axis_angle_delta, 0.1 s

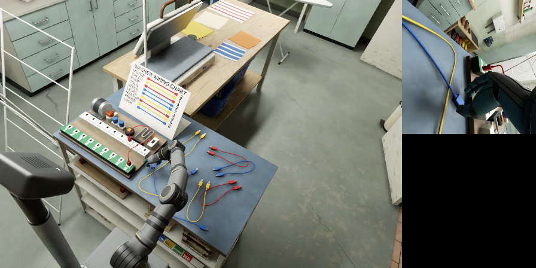R 527 267 932, 24 23 -94, -69 73 0, 30, tips 13 18 105, 17 61 106, 3 61 106. Base. Camera -171 -292 2156, 62 28 -73, 53 -84 12

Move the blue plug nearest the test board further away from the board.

position: 0.1 0.0 -1.7; rotation: -0.18 -0.83 0.52 0.1; gripper: 3.0; thumb: 0.0 0.0 0.0; index: 0.0 0.0 0.0; middle: 0.0 0.0 0.0
base: 0.0 0.0 0.0
